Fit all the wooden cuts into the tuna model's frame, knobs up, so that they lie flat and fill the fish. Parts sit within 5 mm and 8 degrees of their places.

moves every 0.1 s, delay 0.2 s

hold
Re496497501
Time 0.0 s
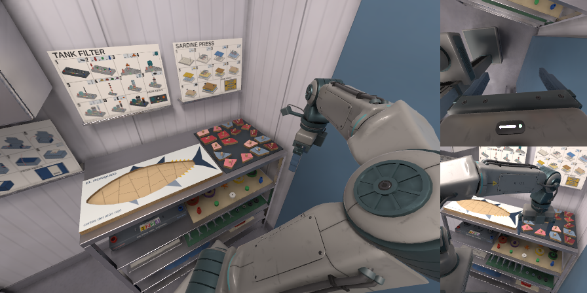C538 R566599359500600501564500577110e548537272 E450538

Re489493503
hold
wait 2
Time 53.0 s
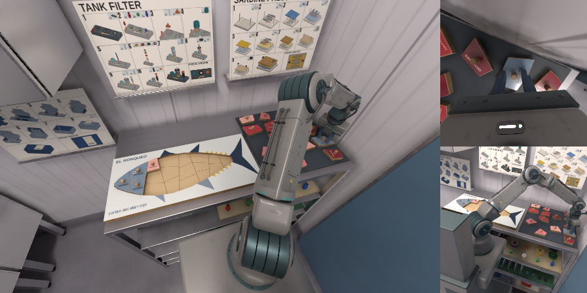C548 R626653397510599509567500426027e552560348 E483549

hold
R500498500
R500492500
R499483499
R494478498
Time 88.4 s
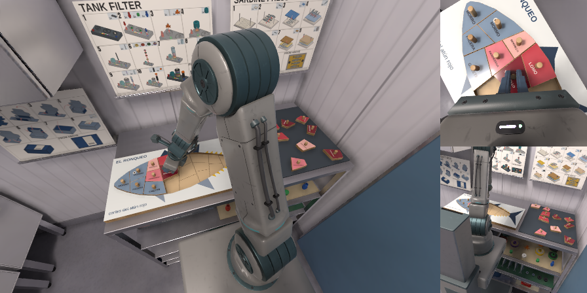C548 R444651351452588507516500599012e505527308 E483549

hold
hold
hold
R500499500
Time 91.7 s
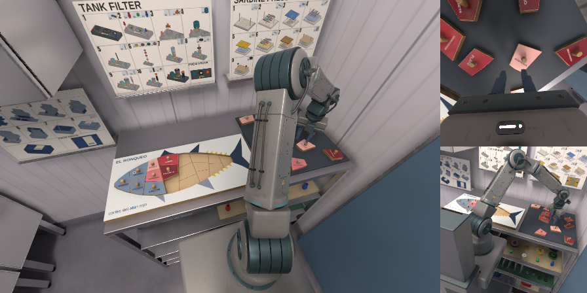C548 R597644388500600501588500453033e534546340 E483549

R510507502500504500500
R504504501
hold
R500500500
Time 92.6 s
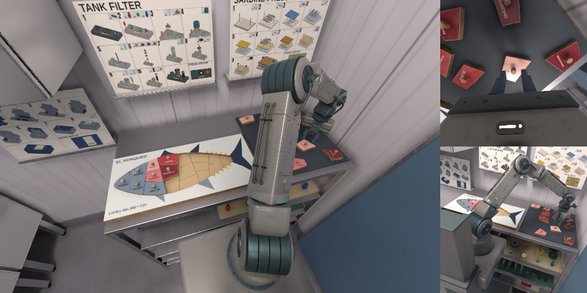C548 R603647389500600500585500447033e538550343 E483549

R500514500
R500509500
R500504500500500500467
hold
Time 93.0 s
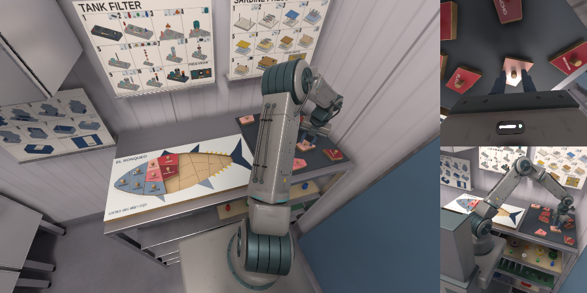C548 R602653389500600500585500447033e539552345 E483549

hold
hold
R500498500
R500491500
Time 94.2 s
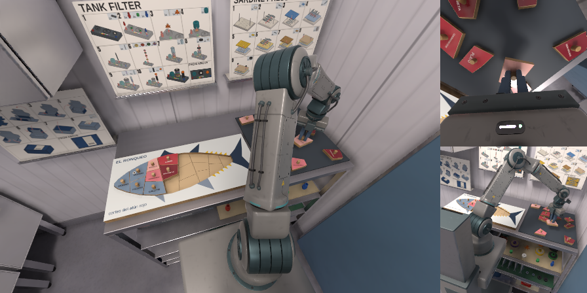C548 R587640384500600501591500459012e528539333 E483549

R436499477499483500500e477476461
R437500478500483501500e482479460
R437500478500484501500
R437500477499484501500
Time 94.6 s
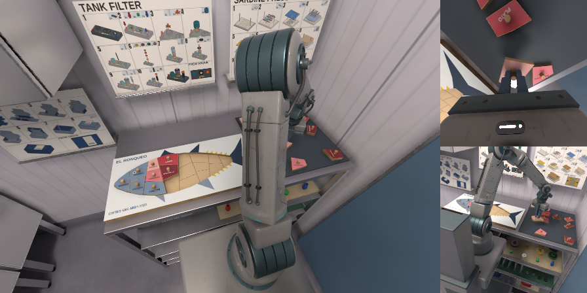C548 R560639374501600501599500483012e518529316 E483549

R437500478499483500500
R437500478500483500500
R437500478500483500500
R437499478500484501500
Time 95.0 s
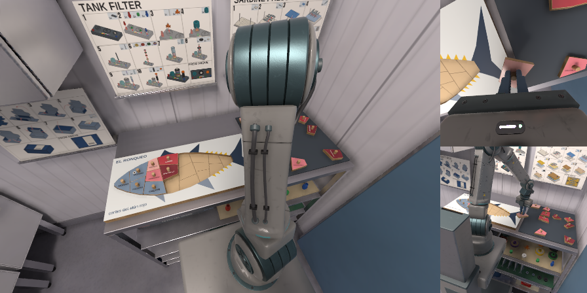C548 R533639365501600500600499507012e515523300 E483549

R437500478499484501500
R437500478499483501500
R437500478500483500500
R437499478500483500500
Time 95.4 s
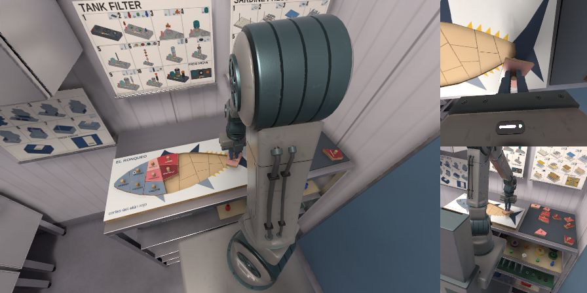C548 R506639355500600500595500532012e515521291 E483549

R437499478500484501500
R436500478500484501500
R437501478500484501500
R443502480499485500500e475504499
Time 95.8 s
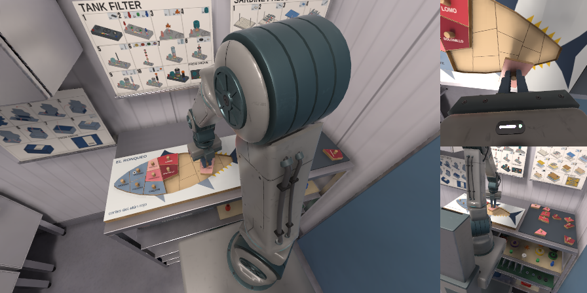C548 R479639345500600501584499554012e511521288 E483549

R451505483499487500500
R461509487500489501500
R470512490500492501500
R480513494500495501500
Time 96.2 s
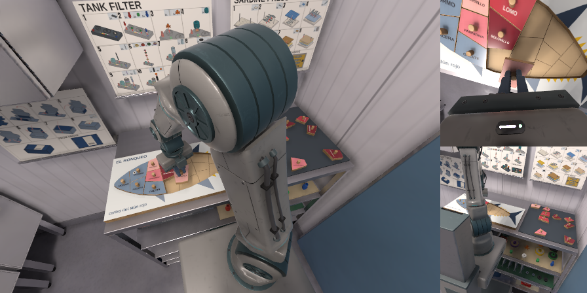C548 R458641337501600500572499569012e501523288 E483549

R488512496500497500500
R495507498
hold
hold
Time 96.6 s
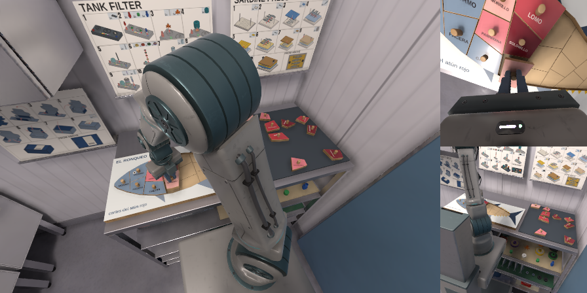C548 R452646335500600500568500573012e495525290 E483549

hold
hold
R499504501500499500500
R499509501
R499511500
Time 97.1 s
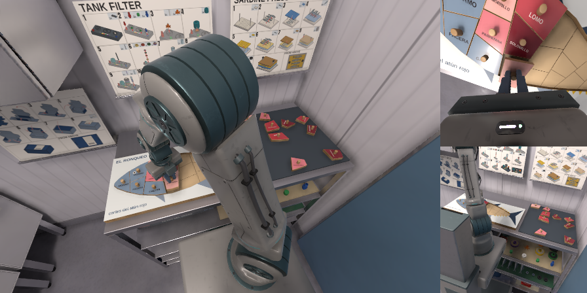C548 R452647335500600500568500573012e494525290 E483549

R499510499
R498508499
R496507499
R497505499
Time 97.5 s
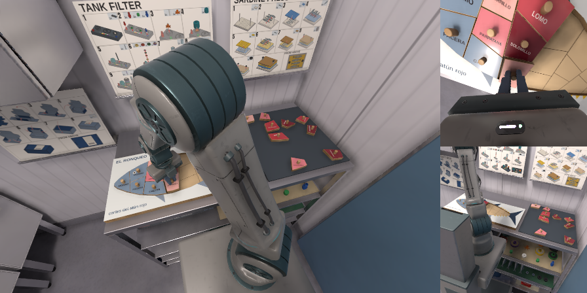C548 R451651335500600500568500573012e491527292 E483549

R499503499
hold
R500501500
hold
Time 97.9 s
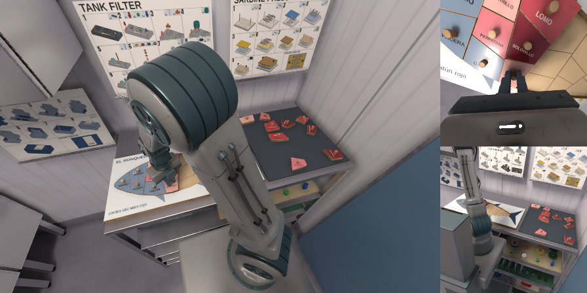C548 R451653335500600500568500574012e490528292 E483549

hold
R500500500500500500521
hold
hold
hold
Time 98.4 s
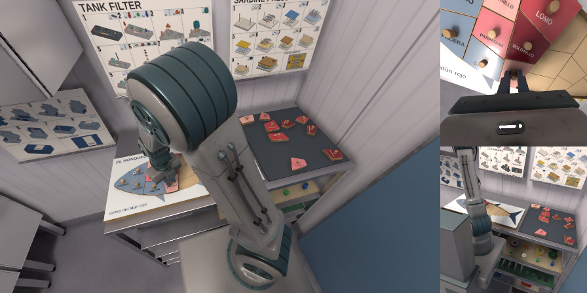C548 R450653335500600500568500574033e490528292 E483549

R501499500
R501492500
R502484500
R507481501500502500500
R514484503500505500500
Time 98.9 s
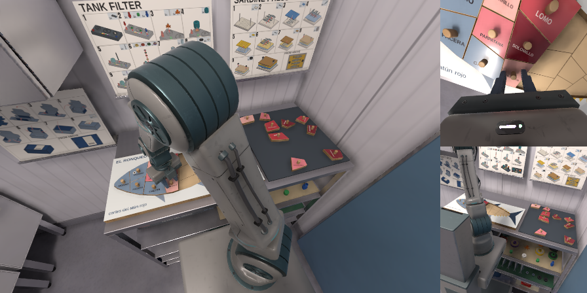C548 R451650335500600500568500574033e492526291 E483549

R527488507500509500500
R540492509500514500500
R553496512500518500500
R561499514500520500500
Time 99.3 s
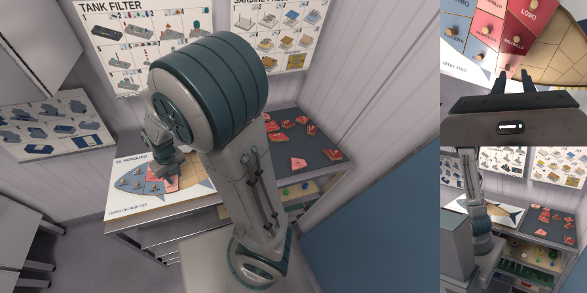C548 R459644337500600500575500567033e501523289 E483549

R565500514500521500500
R566500514500522500500
R565500514500522499500
R565500515500522499500
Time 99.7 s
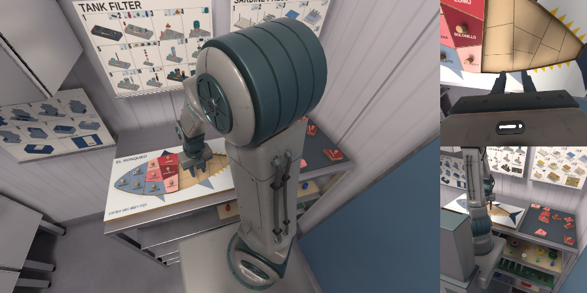C548 R485644343499600500591501542033e512521288 E483549

R565500515500522499500
R565500515500522500500
R565500515500522500500
R565500515500522499500e497504518
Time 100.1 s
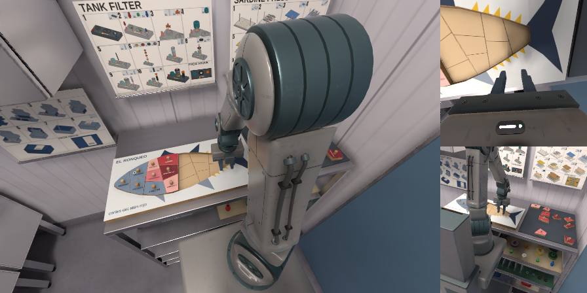C548 R512644349499600500599501510033e518520290 E483549

R566500515500522499500
R565500515500522499500
R566500516500522499500
R566500515500522499500
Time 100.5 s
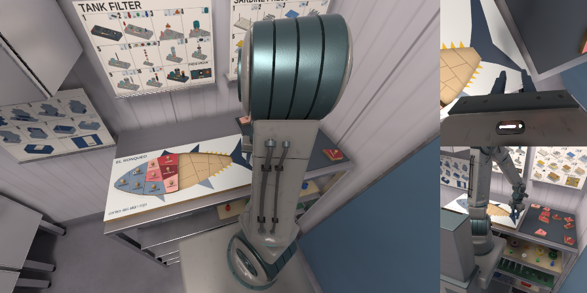C548 R540643355499600500597501478033e518523300 E483549

R565500515500522499500
R565500515500521499500
R565501515500521499500
R565500515500522499500
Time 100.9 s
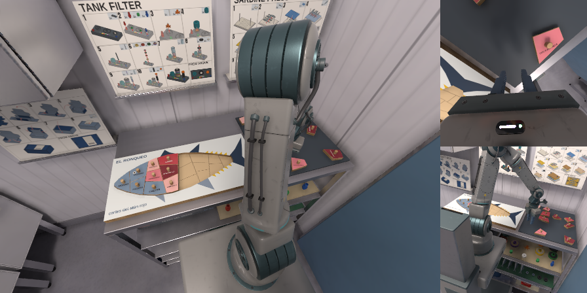C548 R568643362500600500585500448033e522529316 E483549

R565500514501522500500e525526539
R565500514501522500500e529529537
R565500515500522499500
R563500514500521499500
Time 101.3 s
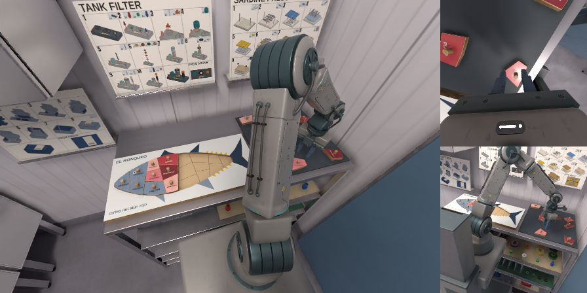C548 R596644368499600500564500423033e533540333 E483549

R556500512500519499500
R548500510501516500500
R537503508501512499500
R527506506500509499500
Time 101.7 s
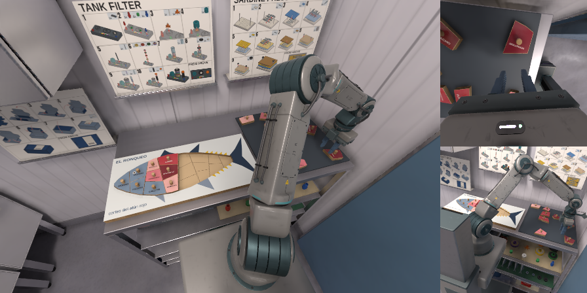C548 R621644374500600499539499408033e548552343 E483549

R516507505500506500500
R510506503501504500500
R504504501
R501501500
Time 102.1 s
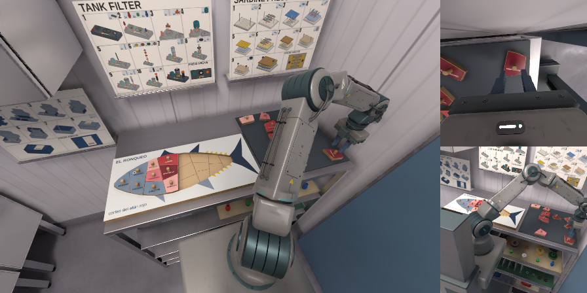C548 R631646376499600500527500404033e555559345 E483549

hold
hold
R500507499
R500514499
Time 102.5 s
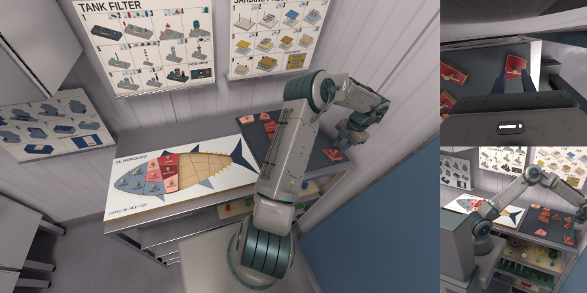C548 R632647376500600500526500404033e555559345 E483549

R500516499
R500514499
R500509500
R500504500500500500467
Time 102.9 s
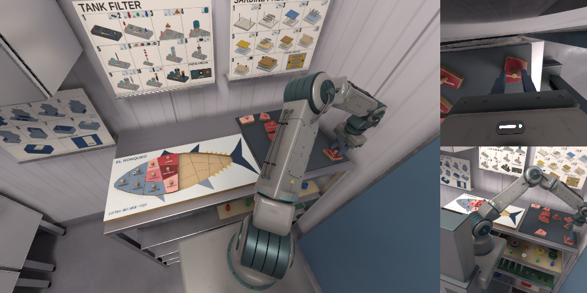C548 R632653376500600500526500404033e556561347 E483549

hold
hold
hold
R500498501
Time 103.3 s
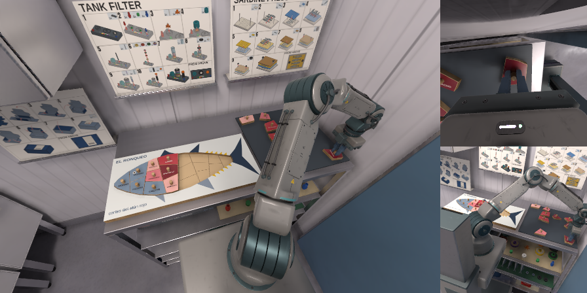C548 R632654376500600500526500404012e556561347 E483549

R500491501
R499483500e494495499
R494477499500498500500
R487476499500496500500
R475478498500493500500
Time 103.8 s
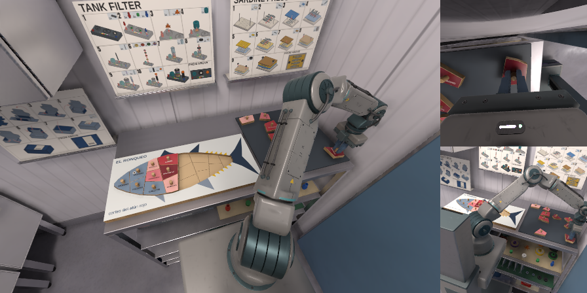C548 R631648376500600500527500404012e554559346 E483549

R463481498500489500500
R448487498499485500500
R438492497499481500500
R433496497500480500500
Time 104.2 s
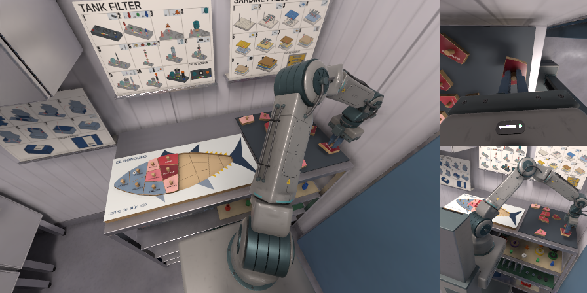C548 R616640375500600500542500409012e542548340 E483549

R432498496500480500500e460475474
R433500497499480500500
R433500497499480501500
R434500497500480501500
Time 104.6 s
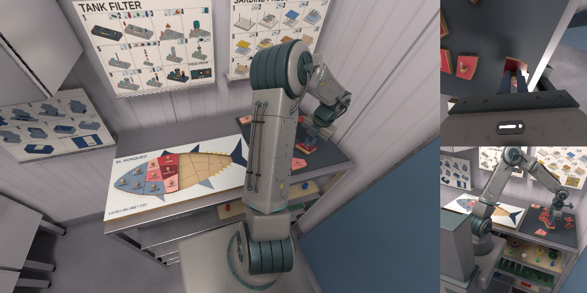C548 R588639374501600500567500426012e525536329 E483549

R434500497500480501500
R432500497499480500500
R433500497499480500500
R433500497500480500500
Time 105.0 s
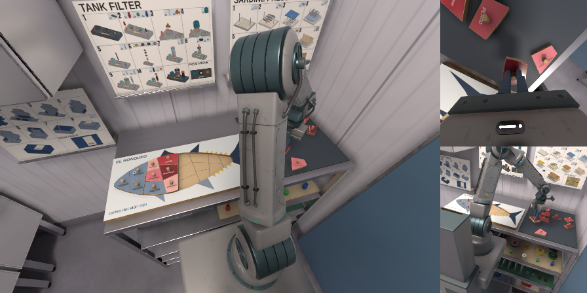C548 R559639372500600500586500448012e516529315 E483549

R433500497500481501500e485492477
R433499497500481501500
R433500497500480501500
R434500497500480500500
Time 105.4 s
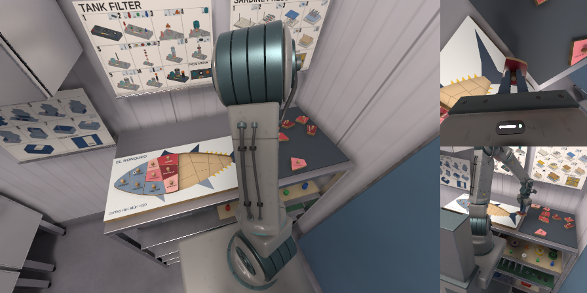C548 R530639371500600500597500475012e509525305 E483549

R434500497500480500500
R433499497500480501500
R433499497500480501500
R433500497500480500500
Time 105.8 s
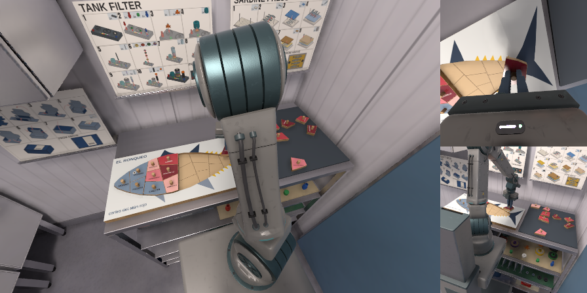C548 R502639369500600500600500505012e504525301 E483549

R434501498500481500500e475508500
R440503498500482501500e475509501
R448505497500484501500
R459508498500488501500
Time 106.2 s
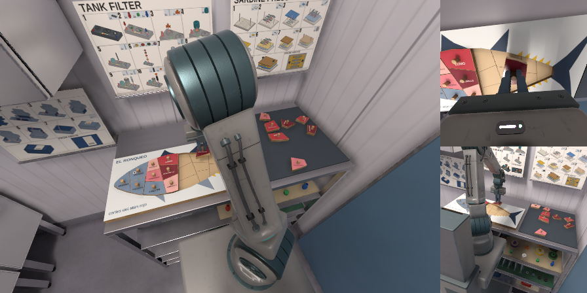C548 R474639368500600500594499533012e494528300 E483549

R469512499500491500500
R480514499500494500500
R487512500500496501500
R495507500
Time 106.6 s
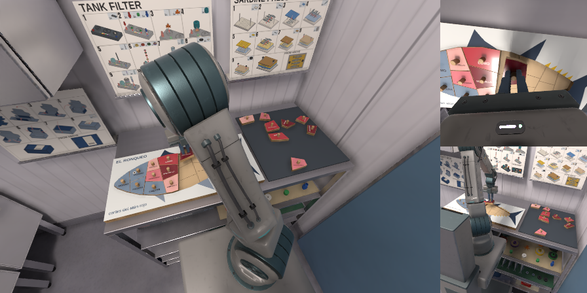C548 R460644367501600500589499546012e487532302 E483549

hold
hold
hold
R499504500
R499509500
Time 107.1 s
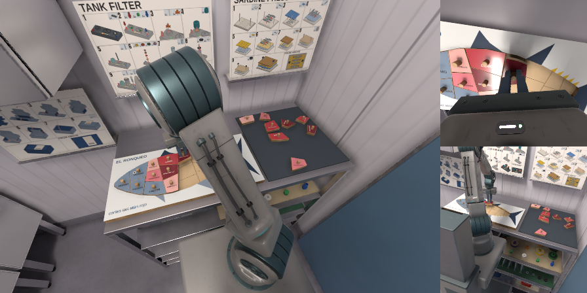C548 R459646367499600500588500548012e486533304 E483549

R499511501
R500510501
R499508501
R498507501
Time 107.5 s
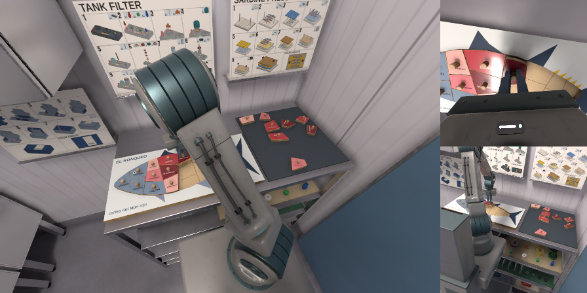C548 R458650367500600500588500548012e484534305 E483549

R498505501
R500503501
R500502500
R500501500
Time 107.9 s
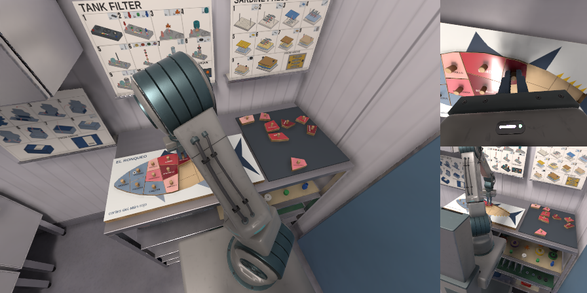C548 R458652368500600500588500548012e483535306 E483549

hold
hold
R500500500500500500521
hold
hold
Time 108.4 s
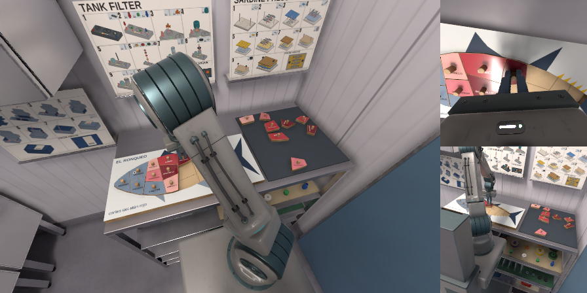C548 R458653368500600500588500547012e483536307 E483549

hold
R501495500
R501487500
R503482502500501500500
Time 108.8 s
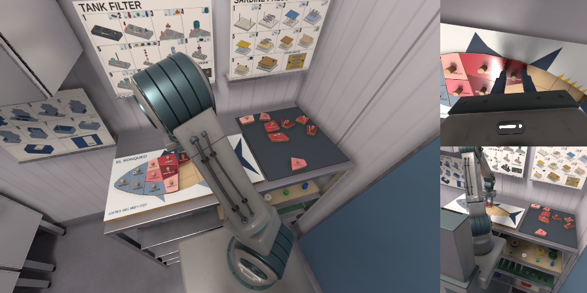C548 R458652368500600500588500547033e483535306 E483549

R508482507501502500500
R517486515502505500500
R527490525502509501500
R537494533503512502500
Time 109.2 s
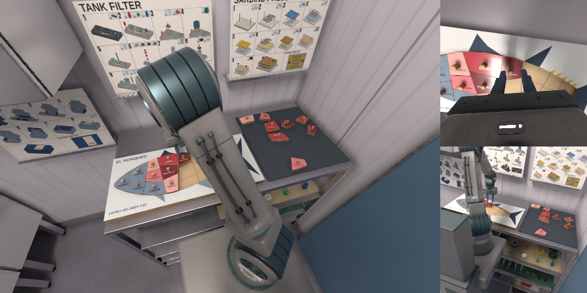C548 R461645371500600502590500544033e487533305 E483549

R546498541504515501500
R550500545505517501500e506507521
R552500546505517501500e506509524
R552500546505517501500e508510526
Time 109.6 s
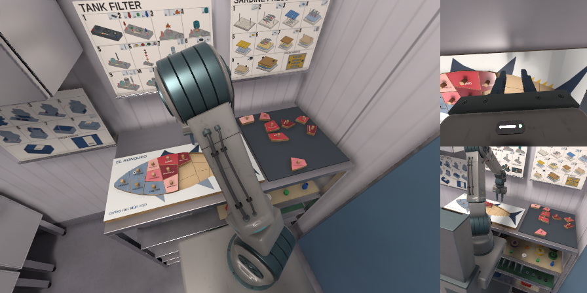C548 R479644387498600507597500524033e491534312 E483549

R553499546505517501500e509512528
R553500546505517500500
R553500546506517499500
R553500546506517499500
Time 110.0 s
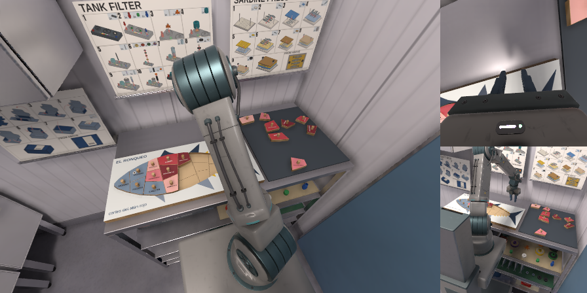C548 R502644407500599514600500500033e494540324 E483549

R553499546505516499500
R549500543505515499500
R543500537505514499500
R534500529504511499500
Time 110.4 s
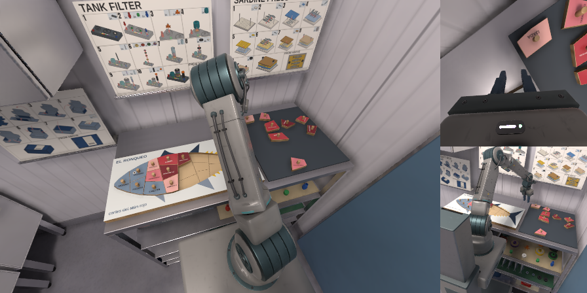C548 R524644426505598520597500476033e500548338 E483549

R526502522503508499500
R518505515502506499500
R511505509
R505503505501502500500
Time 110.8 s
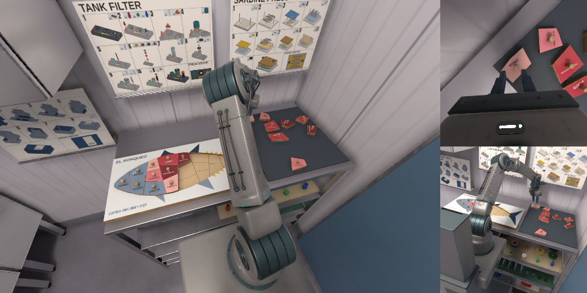C548 R536645436510597523593500463033e504555345 E483549

R502502502
hold
hold
hold
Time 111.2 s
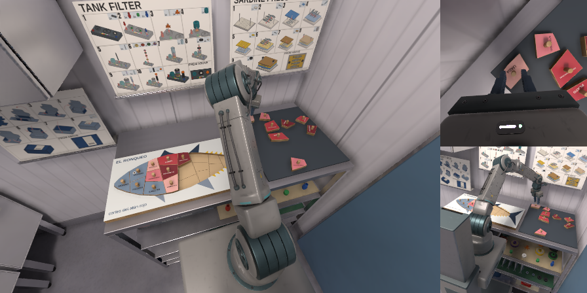C548 R537646438510597524592500461033e505557347 E483549

R499507500
R498514500
R499517500e496508504
R500514500
R500509500
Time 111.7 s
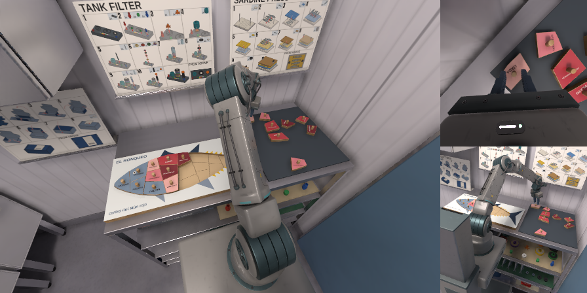C548 R537650438510597524592500461033e504558348 E483549

R500503500500500500467
hold
hold
R500500500
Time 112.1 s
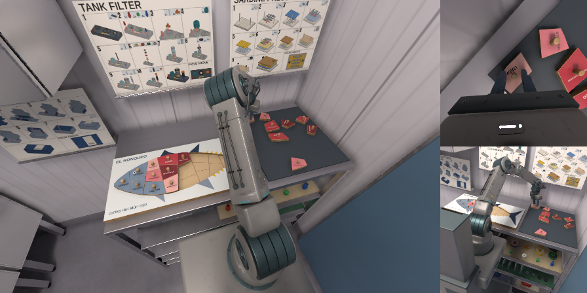C548 R537653438510597524592500461015e504559349 E483549

R500499500
R500492500
R500483500
R498477497500497500500
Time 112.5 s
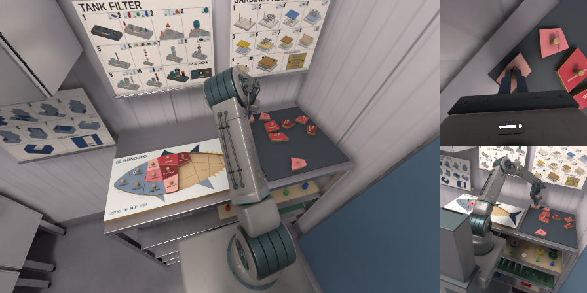C548 R537652438510597524592500461011e504559348 E483549

R495477494500494500500
R491479488500489500500
R486482482500483500500
R481487476500476500500
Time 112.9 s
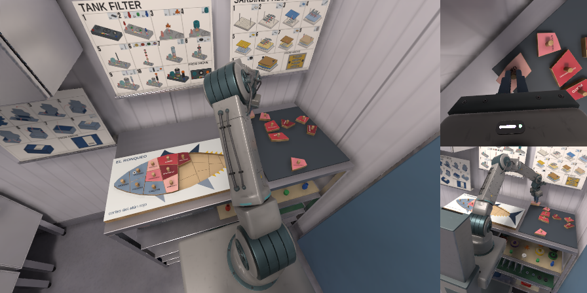C548 R534642435508597525595500470011e504552343 E483549

R477492471500472500500
R476497468499470500500
R475499468499469500500
R475500468499469501500
